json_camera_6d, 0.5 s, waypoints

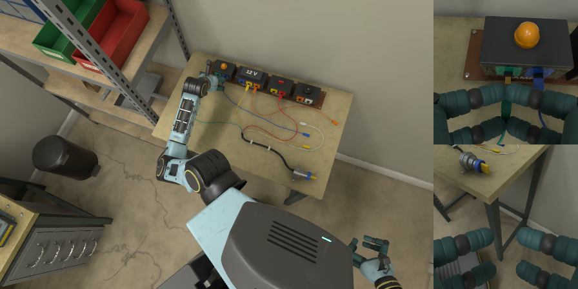R 449 299 799, -10 -58 81, 97 -25 -5, 18, tips 19 -17 109, 19 17 109, -19 17 109, -19 -17 109. L -8 -281 1092, 32 -35 88, 93 29 -22, 0, tips 19 6 108, 19 -7 109, -19 -8 109, -19 8 109. Base. Camera 983, -13 -30 -94
{"right": {"position": [0.449, 0.299, 0.799], "rotation": [-0.229, -0.775, -0.589, 0.968, -0.246, -0.052], "gripper": 0.018, "thumb": [0.019, -0.017, 0.109], "index": [0.019, 0.017, 0.109], "middle": [-0.019, 0.017, 0.109], "ring": [-0.019, -0.017, 0.109]}, "left": {"position": [-0.008, -0.281, 1.092], "rotation": [0.182, -0.891, -0.415, 0.931, 0.292, -0.218], "gripper": 0.000, "thumb": [0.019, 0.006, 0.108], "index": [0.019, -0.007, 0.109], "middle": [-0.019, -0.008, 0.109], "ring": [-0.019, 0.008, 0.109]}, "base": [0.000, 0.000, 0.000]}

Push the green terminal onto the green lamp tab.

{"right": {"position": [0.449, 0.300, 0.799], "rotation": [-0.228, -0.775, -0.589, 0.968, -0.245, -0.051], "gripper": 0.018, "thumb": [0.019, -0.017, 0.109], "index": [0.019, 0.017, 0.109], "middle": [-0.019, 0.017, 0.109], "ring": [-0.019, -0.017, 0.109]}, "left": {"position": [-0.006, -0.285, 1.093], "rotation": [0.171, -0.895, -0.413, 0.937, 0.277, -0.213], "gripper": 0.000, "thumb": [0.019, 0.006, 0.108], "index": [0.019, -0.005, 0.108], "middle": [-0.019, -0.007, 0.107], "ring": [-0.019, 0.006, 0.107]}, "base": [0.000, 0.000, 0.000]}
